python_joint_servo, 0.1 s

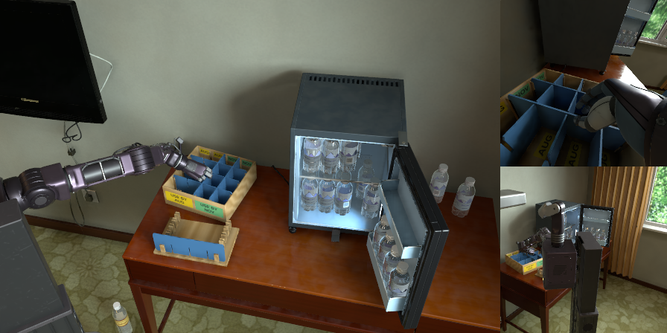R joints 8 85 -46 64 47 -66 161, 233 -739 112, 22 -47 -85, -85 -52 7, 11, tips 12 28 104, 20 51 105, 4 51 105, -8 35 49, -18 34 45. Torso joints 697. Base. Camera -1155 -242 1425, 67 -33 -66, -47 -88 -3
arm.servo_j([0.139, 1.481, -0.811, 1.112, 0.818, -1.151, 2.806])
arm.gripper.move(0.011)
arm.move_thumb(0.012, 0.028, 0.104)
arm.move_index(0.020, 0.051, 0.105)
arm.move_middle(0.004, 0.051, 0.105)
arm.move_ring(-0.008, 0.035, 0.049)
arm.move_little(-0.018, 0.034, 0.045)
torso.move(0.697)
base.move(0.000, 0.000, 0.000)

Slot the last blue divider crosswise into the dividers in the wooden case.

arm.servo_j([0.111, 1.597, -0.820, 1.258, 0.856, -1.151, 2.820])
arm.gripper.move(0.012)
arm.move_thumb(0.012, 0.027, 0.104)
arm.move_index(0.020, 0.052, 0.105)
arm.move_middle(0.005, 0.051, 0.105)
arm.move_ring(-0.008, 0.033, 0.053)
arm.move_little(-0.017, 0.033, 0.048)
